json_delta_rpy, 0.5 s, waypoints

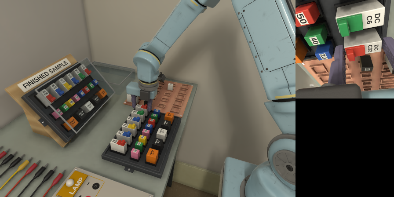R 474 -191 909, 0 0 -100, 100 2 0, 50. Base. Camera 265 350 1351, 30 -77 -57, -93 -37 1

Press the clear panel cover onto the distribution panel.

{"arm": {"position": {"x": 45.6, "y": -29.9, "z": 43.8}, "rotation": {"roll": 5.3, "pitch": -0.8, "yaw": -16.1}}}
